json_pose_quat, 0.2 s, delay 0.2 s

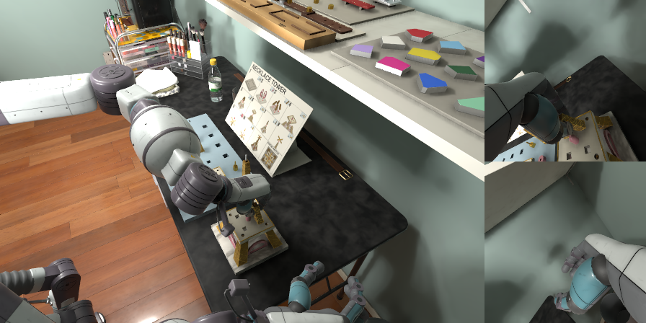R 648 -641 997, 90 31 -30, 32 -95 0, 45, tips 21 26 153, 30 91 154, 6 91 154. L 689 -367 902, 20 10 -97, -98 6 -19, 0, tips 22 -44 153, 25 -73 155, 9 -56 79. Base. Camera 372 -719 1540, 44 57 -70, 78 -63 -2
{"right": {"position": [0.648, -0.641, 0.997], "rotation": [0.095, -0.797, -0.132, -0.582], "gripper": 0.045, "thumb": [0.021, 0.026, 0.153], "index": [0.030, 0.091, 0.154], "middle": [0.006, 0.091, 0.154]}, "left": {"position": [0.689, -0.367, 0.902], "rotation": [0.108, -0.686, 0.719, -0.032], "gripper": 0.000, "thumb": [0.022, -0.044, 0.153], "index": [0.025, -0.073, 0.155], "middle": [0.009, -0.056, 0.079]}, "base": [0.000, 0.000, 0.000]}

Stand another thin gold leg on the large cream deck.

{"right": {"thumb": [0.022, 0.025, 0.153]}, "left": {"position": [0.689, -0.367, 0.895], "thumb": [0.025, -0.061, 0.147], "index": [0.027, -0.056, 0.148]}}
